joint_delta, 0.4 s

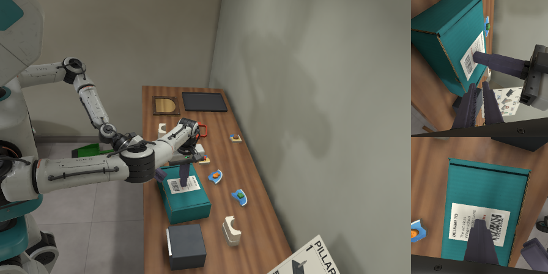R joints 92 17 -107 57 99 -76 -39, 603 -152 86, 3 -1 -100, -98 21 -4, 0. L joints 85 21 -117 101 -15 -26 36, 521 -127 127, 51 -77 -38, 48 -11 87, 13. Torso joints 376. Base. Camera 119 -887 955, 49 65 -59, 84 -52 13

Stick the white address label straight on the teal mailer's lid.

R497498499497500501499500 L532506493533532488493500 B500500500
